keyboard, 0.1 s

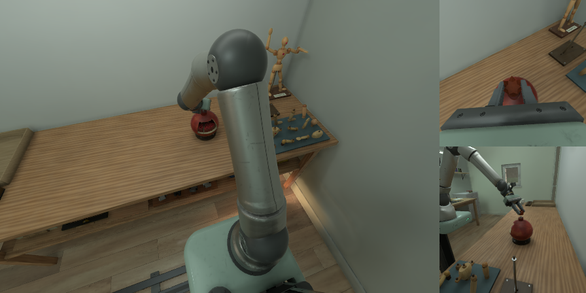R -83 530 666, 15 67 72, 98 1 -21, 34. Camera 736, 0 79 61, 100 0 0

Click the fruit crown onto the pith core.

> f1 x33
